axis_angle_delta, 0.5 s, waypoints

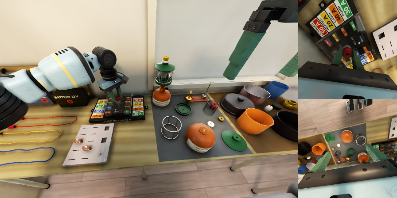R 365 -231 363, 0 0 -100, 0 100 0, 110. L 616 130 97, 0 -1 -100, -70 71 -1, 28. Base. Camera 212 -7 449, 73 -6 -68, -8 -100 0

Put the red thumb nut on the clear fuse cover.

right position: 0.0 0.0 0.0
left position: 0.0 0.0 -0.3; rotation: 0.00 -0.01 -1.00 47.1; gripper: 0.0
base: 0.0 0.0 0.0
